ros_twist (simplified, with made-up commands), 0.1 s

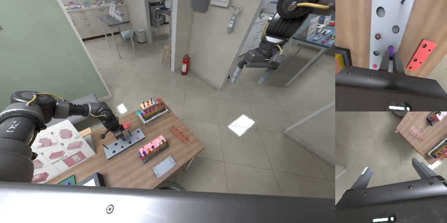R 561 -337 1315, 0 0 -100, 0 100 0, 110. L 470 350 876, 1 0 -100, 80 60 1, 12. Base. Camera 126 3 1620, 62 3 -78, 4 -100 0

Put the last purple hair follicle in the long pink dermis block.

right_twist: {linear: {x: 0.000, y: 0.000, z: 0.000}, angular: {x: 0.00, y: 0.00, z: 0.00}}
right_gripper: {position: 0.110}
left_twist: {linear: {x: -0.008, y: -0.025, z: 0.100}, angular: {x: 0.00, y: 0.00, z: 0.00}}
left_gripper: {position: 0.000}
cmd_vel: {linear: {x: 0.000, y: 0.000}, angular: {z: 0.00}}
